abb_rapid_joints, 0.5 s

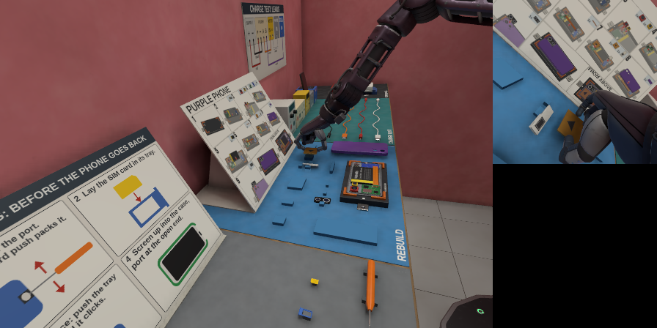R joints 17 109 -77 90 34 -17 110, 239 -652 834, 0 -1 -100, 49 -87 1, 22, tips 14 15 91, 14 62 92, 6 37 55, -8 34 49, -18 34 44. Torso joints 637. Base. Camera 828 -134 1201, -49 -75 -45, -79 60 -12
MoveAbsJ [17.0,108.6,-77.0,90.4,34.4,-16.8,110.0], vmax, fine, tool0;
g_MoveTo 22.2;
Set_thumb [14.0,14.6,91.1];
Set_index [14.0,61.8,91.5];
Set_middle [5.5,36.8,54.8];
Set_ring [-8.2,34.4,49.1];
Set_little [-18.1,33.9,44.0];
Set_torso [636.5];
Set_base [0.0,0.0,0.0];

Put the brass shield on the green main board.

MoveAbsJ [21.1,110.4,-72.2,115.6,28.4,-41.8,119.0], vmax, fine, tool0;
g_MoveTo 7.2;
Set_thumb [14.2,19.0,89.7];
Set_index [14.8,56.5,89.7];
Set_middle [5.5,37.6,54.1];
Set_ring [-8.2,35.2,48.3];
Set_little [-18.0,34.7,43.2];
